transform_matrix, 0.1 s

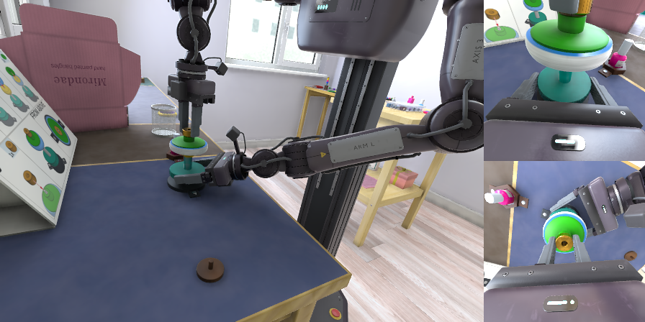R 442 -127 990, -1 0 -100, -23 97 0, 30. L 442 -126 877, 60 -74 -31, -78 -63 0, 90. Base. Camera 720 385 1173, -61 -68 -40, -77 62 12
right matrix: -0.974 -0.227 -0.006 0.442 -0.227 0.974 -0.004 -0.127 0.007 -0.003 -1.000 0.990; gripper: 0.030
left matrix: 0.193 -0.778 0.597 0.442 -0.246 -0.628 -0.739 -0.126 0.950 -0.004 -0.313 0.877; gripper: 0.090
base: 0.000 0.000 0.000

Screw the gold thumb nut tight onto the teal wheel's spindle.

right matrix: -0.999 0.042 -0.008 0.443 0.042 0.999 -0.002 -0.126 0.008 -0.002 -1.000 0.989; gripper: 0.043
left matrix: 0.195 -0.779 0.596 0.442 -0.242 -0.627 -0.740 -0.126 0.951 0.000 -0.311 0.878; gripper: 0.084
